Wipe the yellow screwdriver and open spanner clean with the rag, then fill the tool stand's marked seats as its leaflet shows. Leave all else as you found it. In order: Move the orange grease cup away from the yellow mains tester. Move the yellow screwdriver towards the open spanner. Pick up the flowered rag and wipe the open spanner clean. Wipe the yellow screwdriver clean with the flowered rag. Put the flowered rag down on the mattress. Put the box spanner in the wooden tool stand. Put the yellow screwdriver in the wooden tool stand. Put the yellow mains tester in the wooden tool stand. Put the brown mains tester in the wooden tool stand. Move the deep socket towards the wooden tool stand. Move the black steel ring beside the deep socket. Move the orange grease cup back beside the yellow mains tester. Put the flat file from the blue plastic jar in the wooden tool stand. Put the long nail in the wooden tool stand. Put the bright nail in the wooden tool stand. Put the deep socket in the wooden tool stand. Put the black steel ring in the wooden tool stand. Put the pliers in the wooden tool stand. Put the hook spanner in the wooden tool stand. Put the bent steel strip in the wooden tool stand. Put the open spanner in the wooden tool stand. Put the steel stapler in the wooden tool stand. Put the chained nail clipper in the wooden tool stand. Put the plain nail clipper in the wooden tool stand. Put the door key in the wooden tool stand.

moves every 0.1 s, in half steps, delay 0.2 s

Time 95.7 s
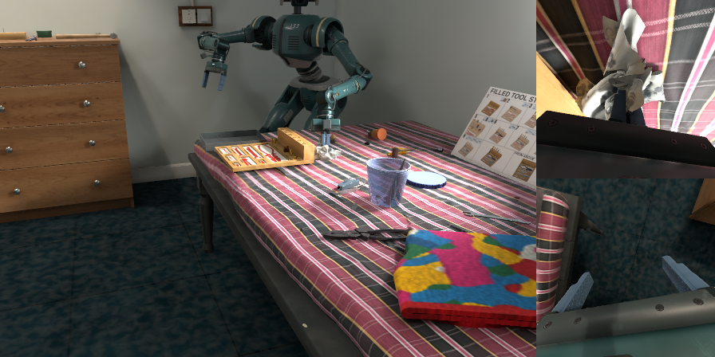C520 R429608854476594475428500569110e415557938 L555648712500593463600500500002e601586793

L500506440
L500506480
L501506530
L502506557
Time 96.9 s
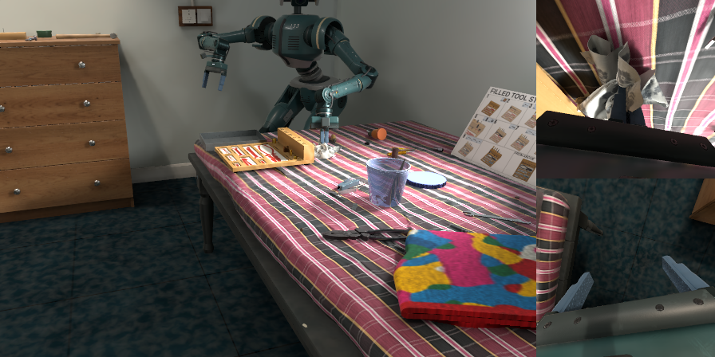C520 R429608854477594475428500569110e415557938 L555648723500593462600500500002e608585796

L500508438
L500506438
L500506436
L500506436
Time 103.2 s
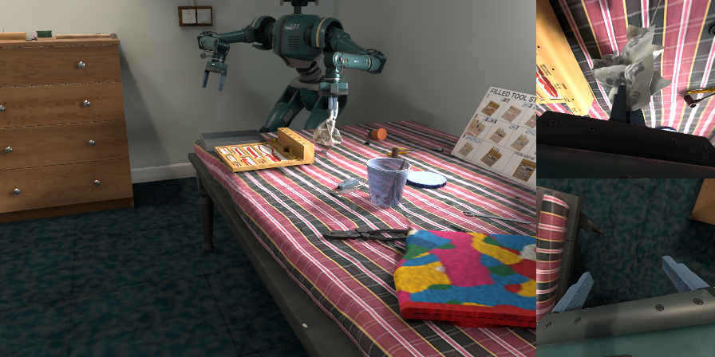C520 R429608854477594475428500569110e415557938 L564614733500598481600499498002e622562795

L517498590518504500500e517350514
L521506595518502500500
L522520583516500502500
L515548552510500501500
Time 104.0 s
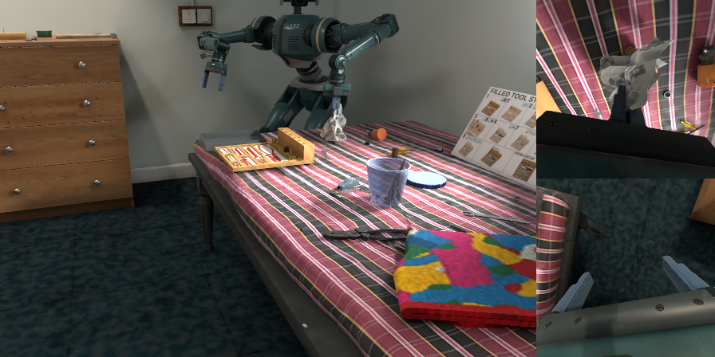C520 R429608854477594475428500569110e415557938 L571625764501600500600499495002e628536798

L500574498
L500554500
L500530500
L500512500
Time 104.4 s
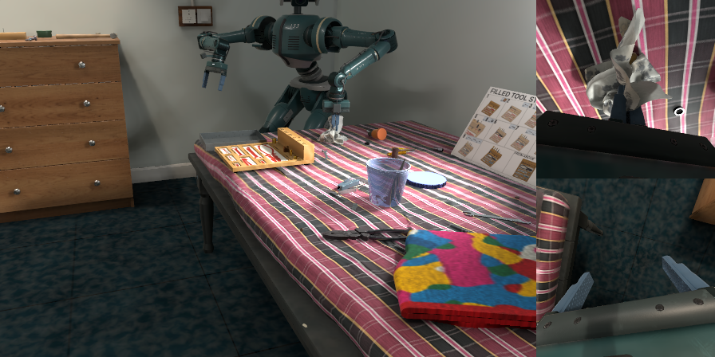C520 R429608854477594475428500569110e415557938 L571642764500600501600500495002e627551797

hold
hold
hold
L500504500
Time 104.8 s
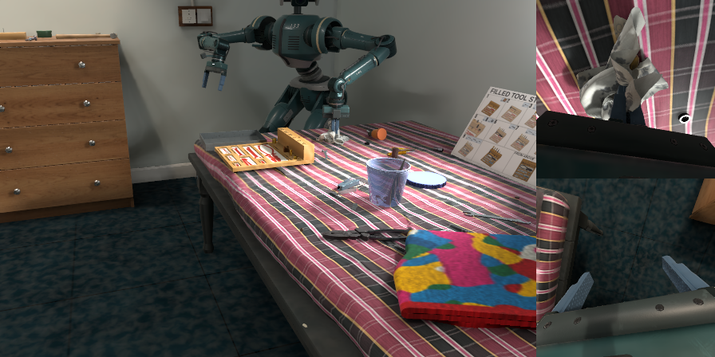C520 R429608854476594475428500569110e415557938 L571645764501600500600500495002e627553797

L500508500
L502512500
L500500500
hold
hold
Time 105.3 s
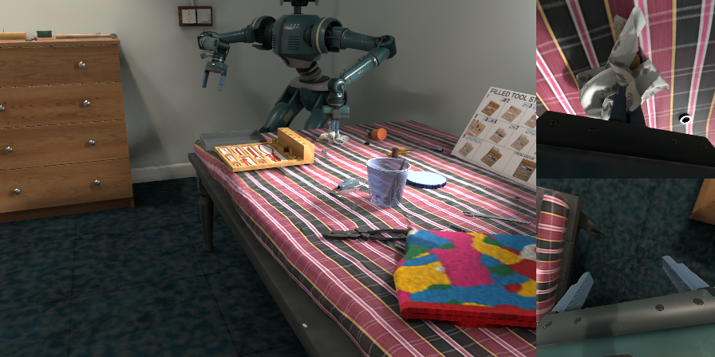C520 R429608854477594475428500569110e415557938 L571645764500600500600500495002e627553797

hold
hold
hold
hold
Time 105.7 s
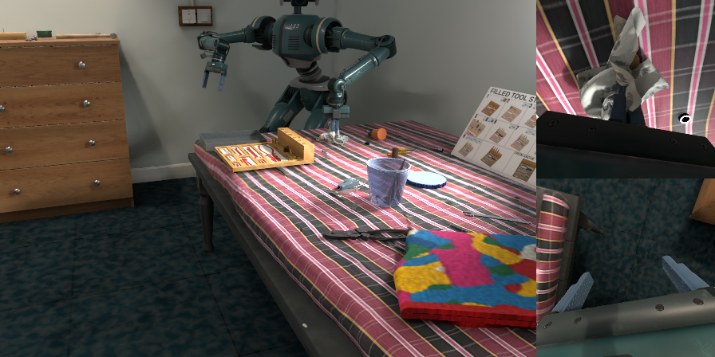C520 R429608854477594475428500569110e415557938 L571645764501600500600499495002e627553797

L501502508
L503502528
L503504547
L505504553
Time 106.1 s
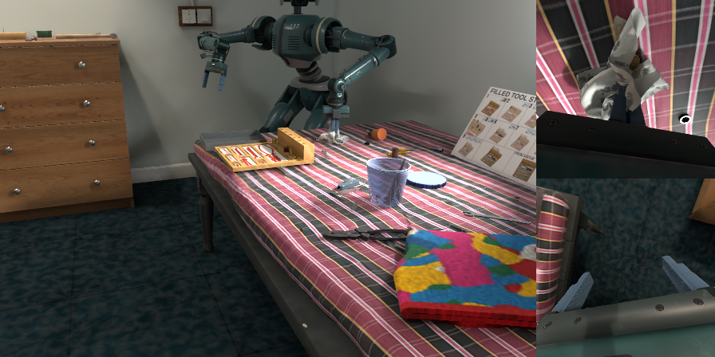C520 R429608854476594475428500569110e415557938 L571645766500600500600500495002e628551797

L502504536
L500504496
L498504462
L497504447500500502500
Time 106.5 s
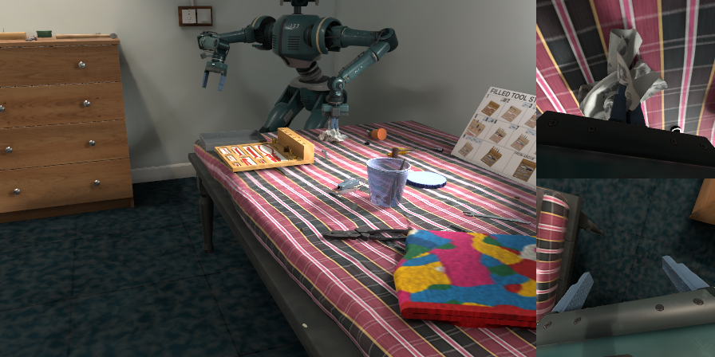C520 R429608854476594475428500569110e415557938 L572645774500600500600500495002e628546797

L500504462
L502504502
L500504536
L503504553
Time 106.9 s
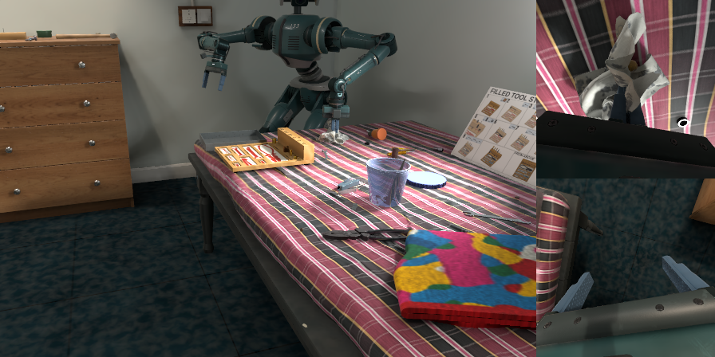C520 R429608854477594475428500569110e415557938 L571645766500600500600500495002e628550797

L502504538
L500504496
L500504462
L499504448
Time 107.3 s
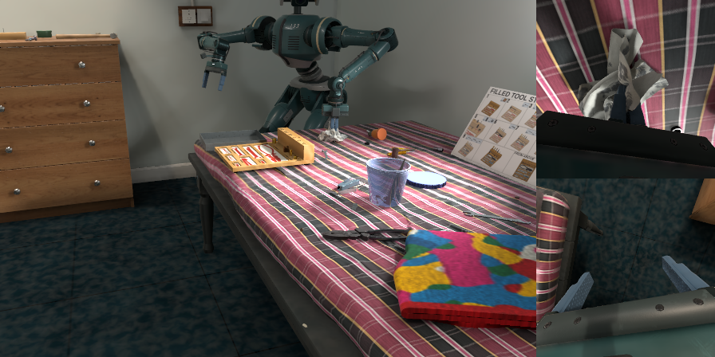C520 R429608854476594475428500569110e415557938 L571645774500600499600500495002e628545797

L498504462
L500504502
L502504536
L503504553
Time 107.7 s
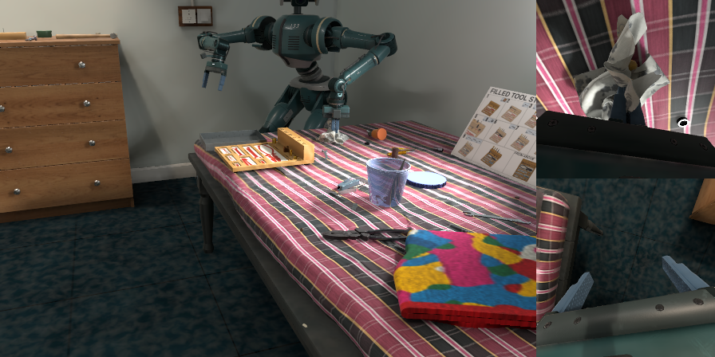C520 R429608854477594475428500569110e415557938 L571645766500600500600500495002e628550797

L502504538
L500504496
L500504462
L497504447
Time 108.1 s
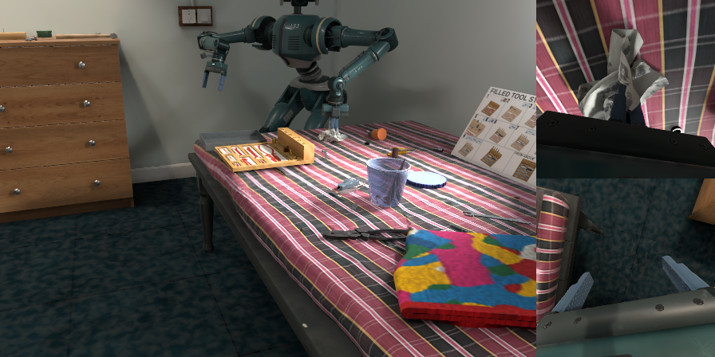C520 R429608854476594475428500569110e415557938 L572645774500600500600500495002e628546797

L498504462
L500504502
L502504536
L503504553
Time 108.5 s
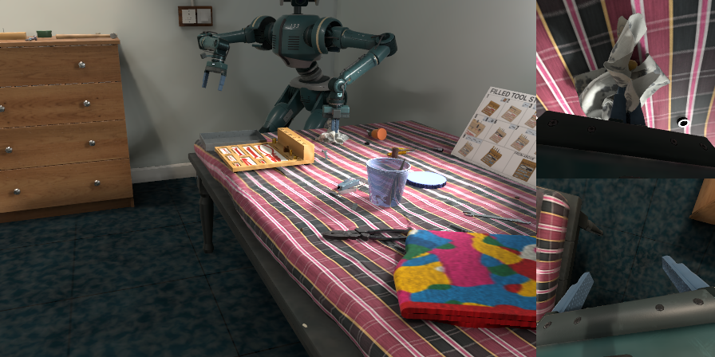C520 R429608854477594475428500569110e415557938 L571645766500600500600500495002e628551797

L502504538
L500504496
L500504462
L499504448
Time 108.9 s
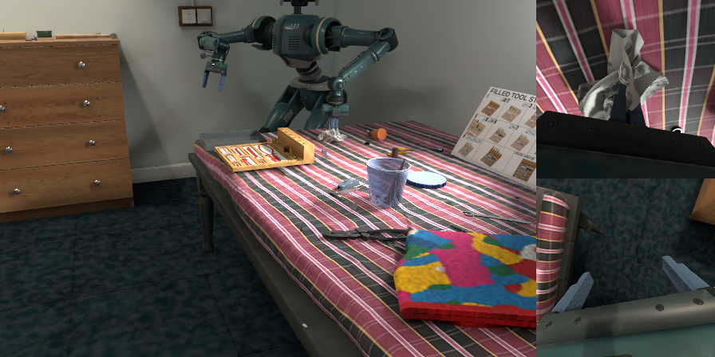C520 R429608854476594475428500569110e415557938 L572645774500600500600500495002e628546797

L498504462
L500504502
L502504536
L503504553
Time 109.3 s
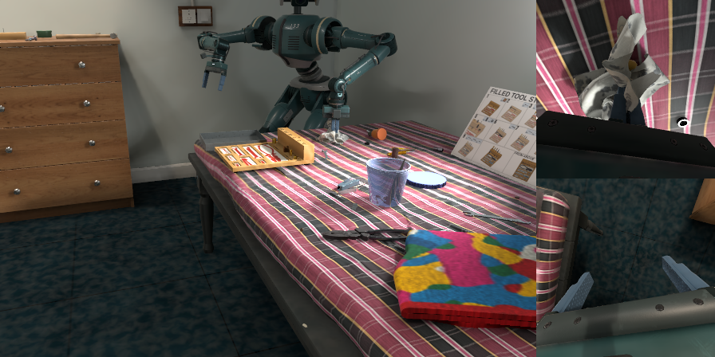C520 R429608854477594475428500569110e415557938 L571645766500600500600500495002e628550797

L502504538
L500504496
L498504462
L497504447
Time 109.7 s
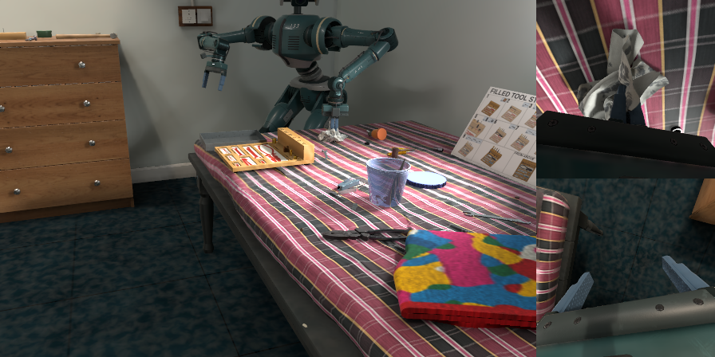C520 R429608854476594475428500569110e415557938 L572645774500600500600500495002e628546797

L500504462
L502504502
L502504536
L503504553
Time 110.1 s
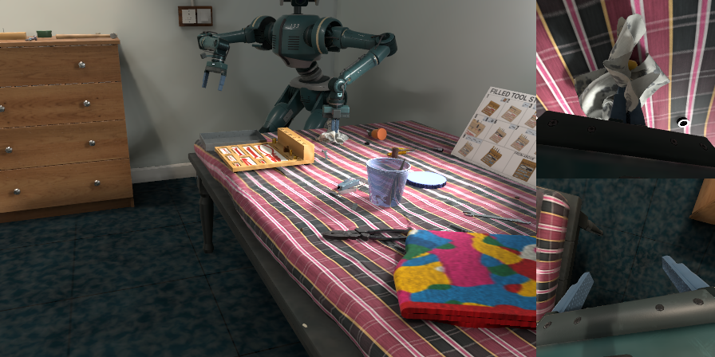C520 R429608854477594475428500569110e415557938 L571645766500600500600500495002e628551797

L502504538
L500504496
L498504460
L497504445
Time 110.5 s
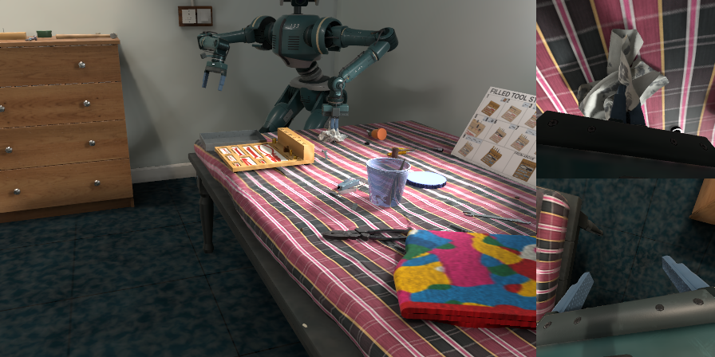C520 R429608854476594475428500569110e415557938 L572645774500600499600500495002e628545797

L499504454
L499504474
hold
hold
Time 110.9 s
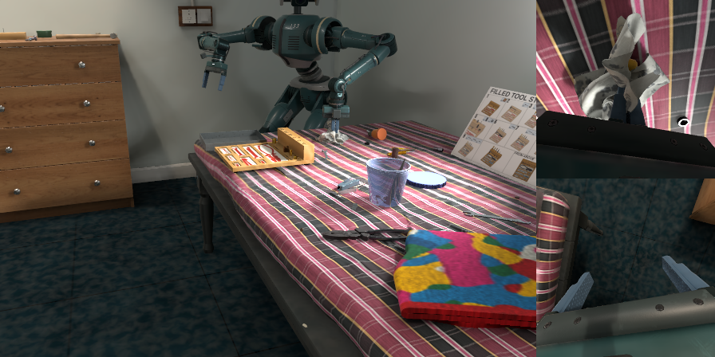C520 R429608854477594475428500569110e415557938 L571645765500600500600500495002e627552797

hold
hold
L501504510
L503504530
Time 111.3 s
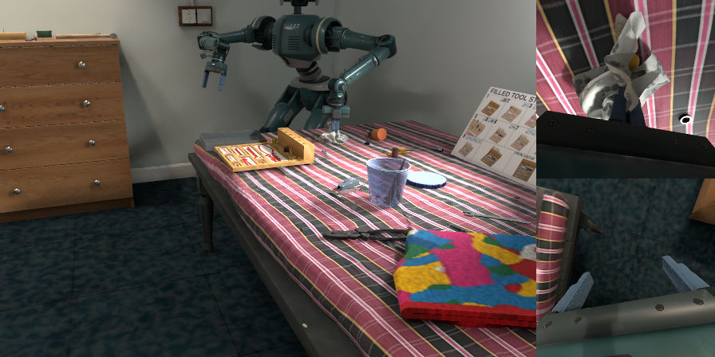C520 R429608854477594475428500569110e415557938 L571645764500600500600500495002e627553797

L503504549500500498500
L503504555
L503506534
L501504492
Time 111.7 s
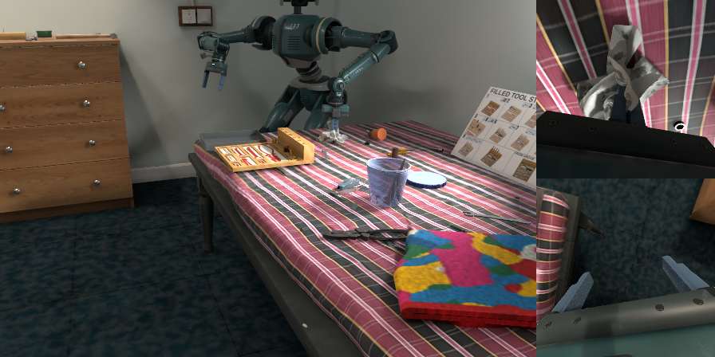C520 R429608854476594475428500569110e415557938 L571645773500600499600499495002e628546797

L498504460
L497504445
L499504466
L501504506
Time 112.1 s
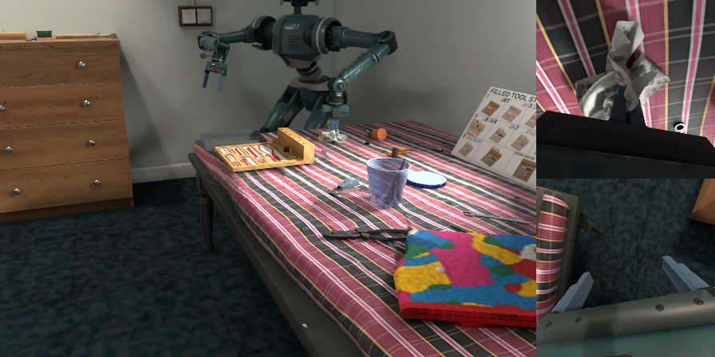C520 R429608854477594475428500569110e415557938 L571645767500600500600500495002e628551797

L502504538
L503504553
L503504534
L501504492
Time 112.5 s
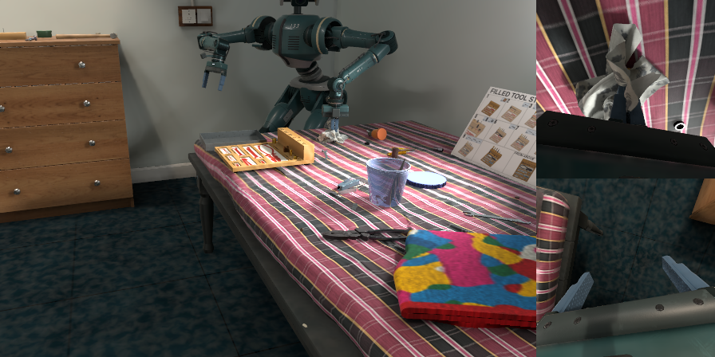C520 R429608854476594475428500569110e415557938 L571645773500600499600499495002e628546797

L498504460
L497504447
L499504466
L501504506
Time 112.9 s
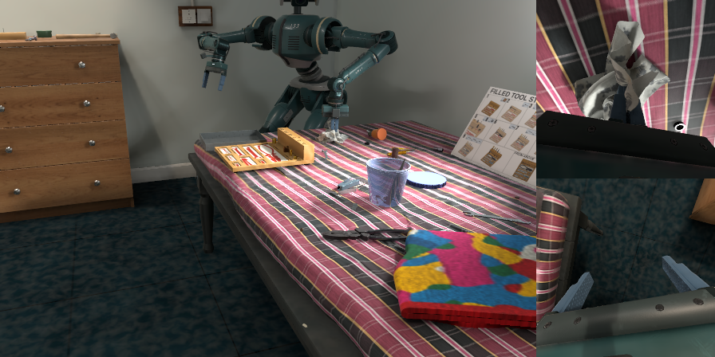C520 R429608854477594475428500569110e415557938 L571645769500600500600500495002e628548797

L502504538
L503504553
L503504534
L501504492
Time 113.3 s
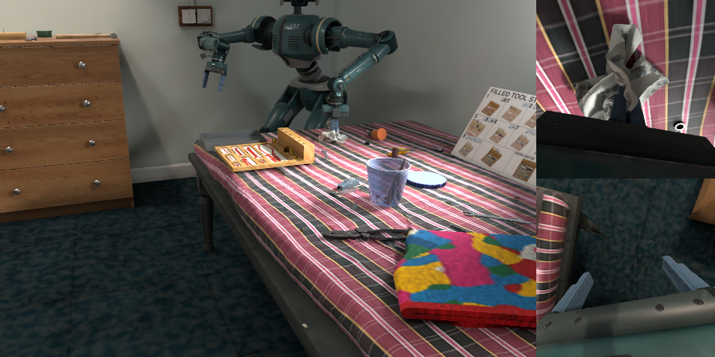C520 R429608854476594475428500569110e415557938 L571645773501600499600499495002e628546797

L498504460
L497504445
L499504466
L501504508
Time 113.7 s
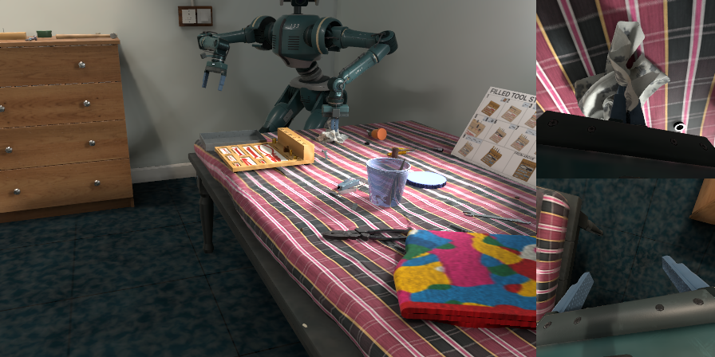C520 R429608854477594475428500569110e415557938 L571645769500600500600500495002e628548797

L502504538
L503504553
L503504534
L501504492
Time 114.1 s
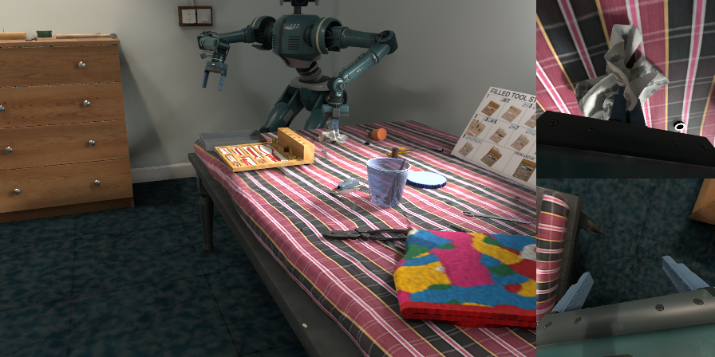C520 R429608854476594475428500569110e415557938 L571645773501600499600499495002e628546797

L498504460
L497504445
L499504466
L501504508
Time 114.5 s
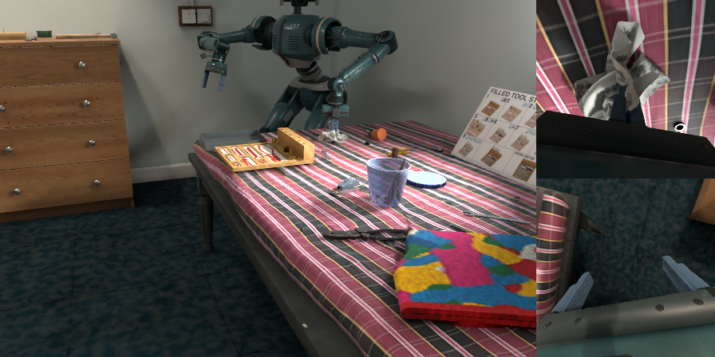C520 R429608854477594475428500569110e415557938 L571645769500600500600500495002e628548797

L502504538
L503504551
L503504534
L501504492
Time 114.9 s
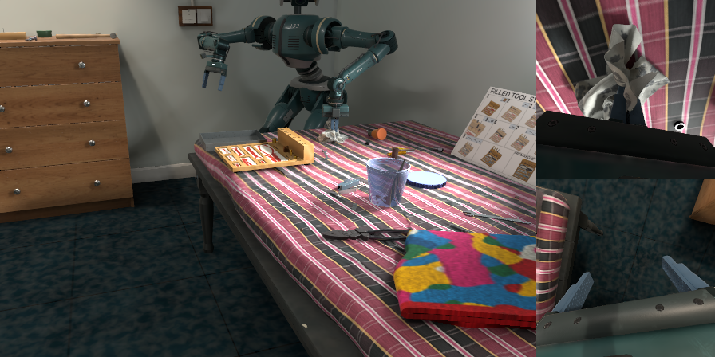C520 R429608854476594475428500569110e415557938 L571645773501600499600499495002e628546797

L498504460
L497504447
L498504456
L500504476
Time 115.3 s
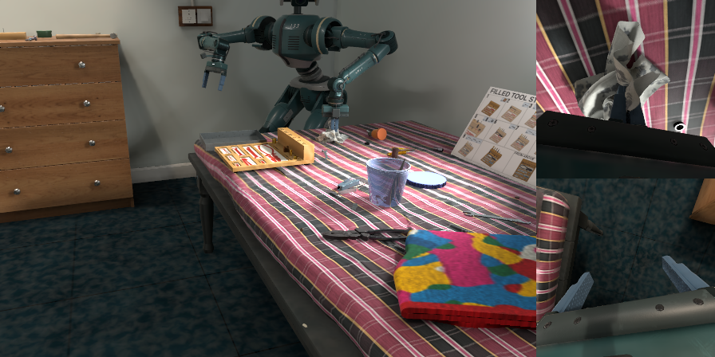C520 R429608854477594475428500569110e415557938 L571645767500600500600500495002e628551797

hold
hold
hold
hold
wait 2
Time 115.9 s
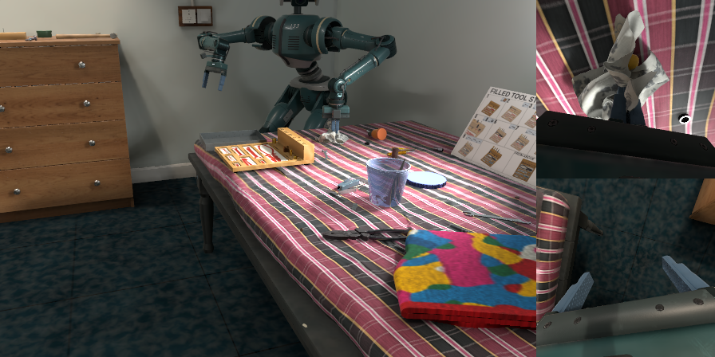C520 R429608854477594475428500569110e415557938 L571645764501600500600499495002e628553797

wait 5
L500462500
L498418500
L498398500
L500400500502500502500
L507406493
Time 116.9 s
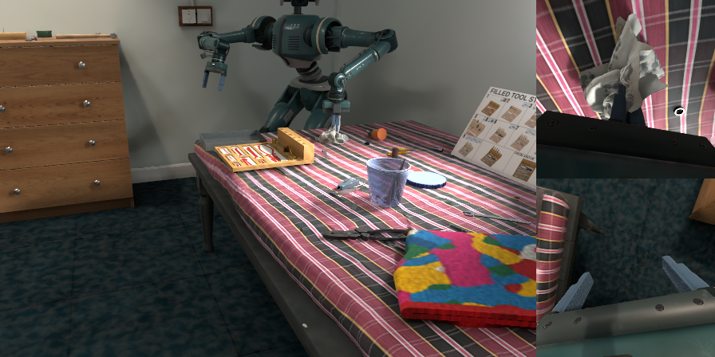C520 R429608854476594475428500569110e415557938 L571636764501600499600499495002e628544797

L517416486498498500500
L537434468490494497500
L557450449482490494500
L570460439478486494500
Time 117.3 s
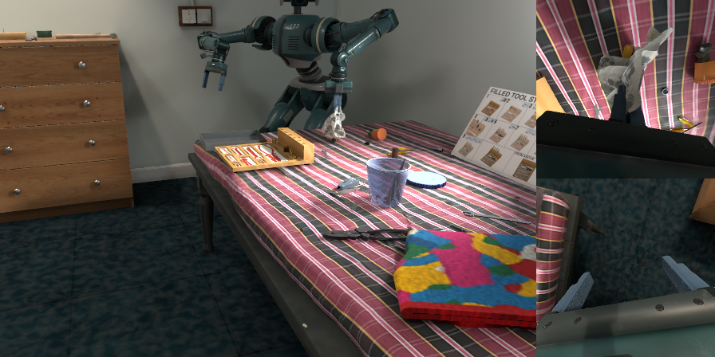C520 R429608854476594475428500569110e415557938 L574614762500600498600500497002e627520803

L575464433477484494500
L579466431477486494500
L579466431477486494500e500474520
L579466431477486494500e498478516
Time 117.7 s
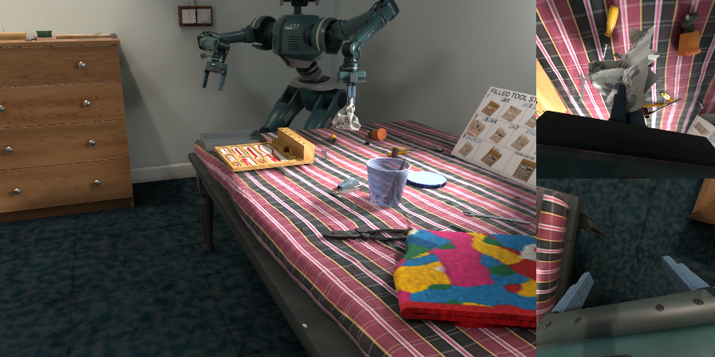C520 R429608854477594475428500569110e415557938 L589605748506598482600496508002e628512809

L579466433477486494500
L579464433477484494500
L579464433477484494500
L579464431477486494500
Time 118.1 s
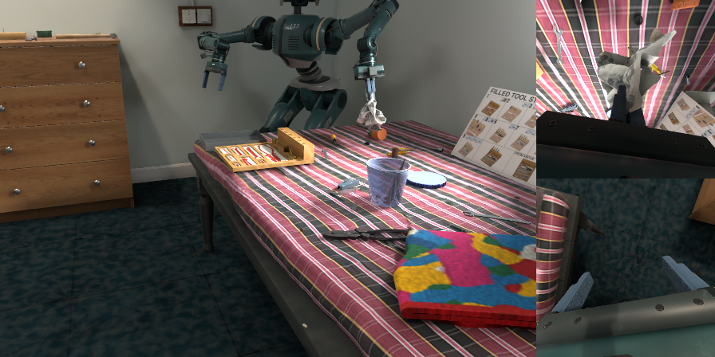C520 R429608854477594475428500569110e415557938 L607598734512593466598494519002e628509812

L574468439479486494500
L546480462486492495500
L513492487494498497500
hold
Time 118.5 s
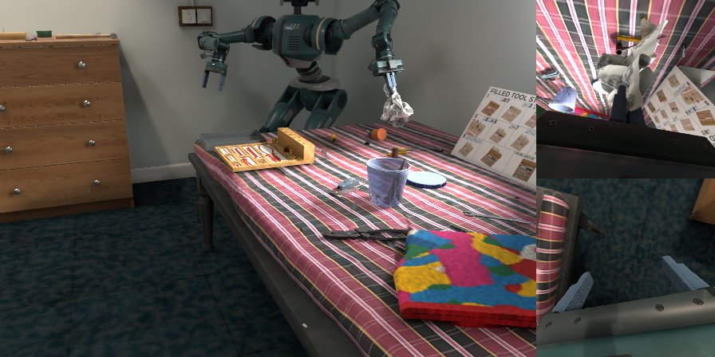C520 R429608854477594475428500569110e415557938 L622591721520587455595494530002e629511812

hold
L500502502
hold
hold
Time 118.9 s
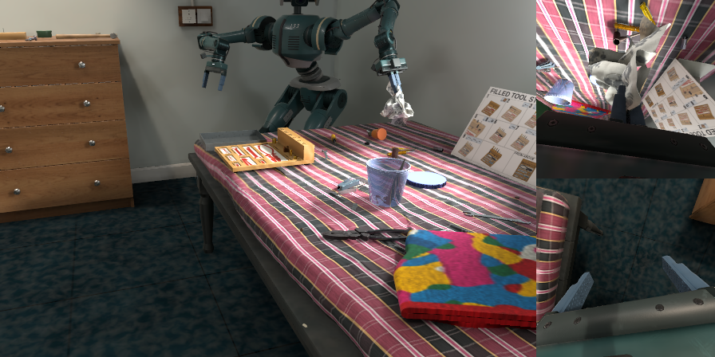C520 R429608854476594475428500569110e415557938 L624590719521585453595493531002e629511811

hold
hold
hold
hold
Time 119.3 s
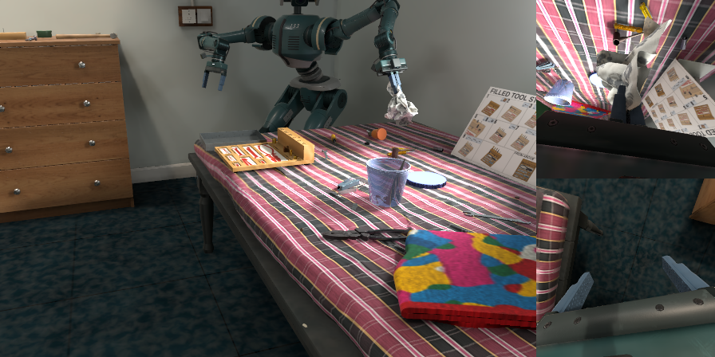C520 R429608854476594475428500569110e415557938 L624590720521586453595493531002e629511812

hold
hold
hold
hold
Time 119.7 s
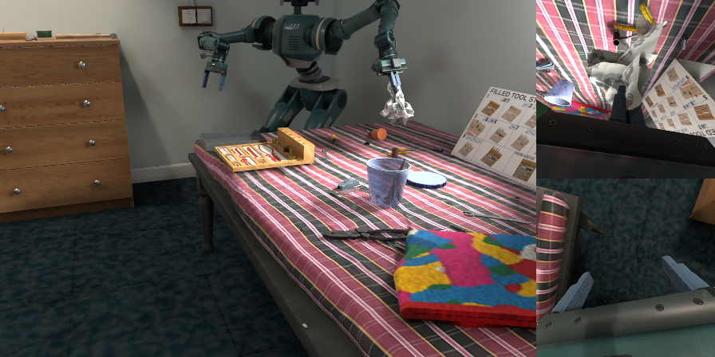C520 R429608854476594475428500569110e415557938 L624590720521586453595493531002e629511812

hold
hold
hold
hold
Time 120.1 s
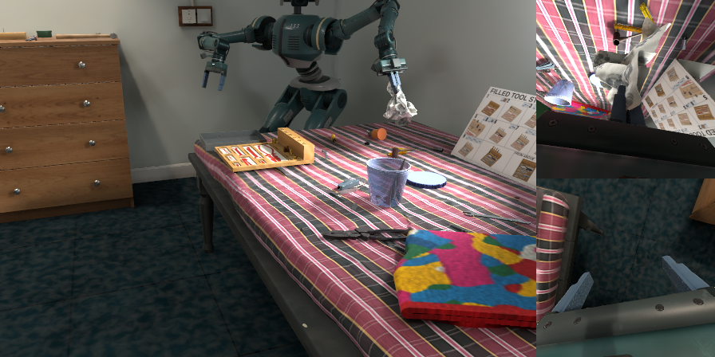C520 R429608854476594475428500569110e415557938 L624590720521586453595493531002e629511811

hold
hold
hold
hold
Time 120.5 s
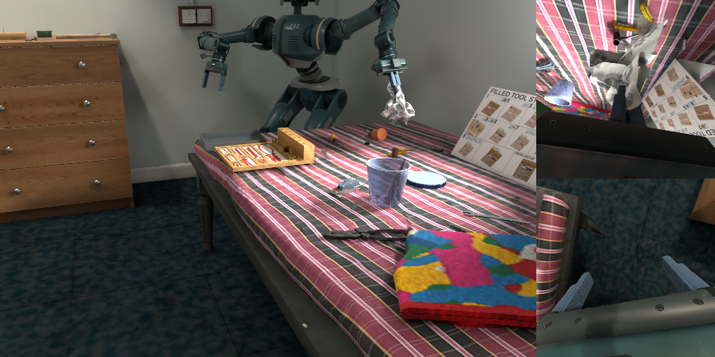C520 R429608854476594475428500569110e415557938 L624590720521586453595493531002e629511811

hold
hold
hold
hold
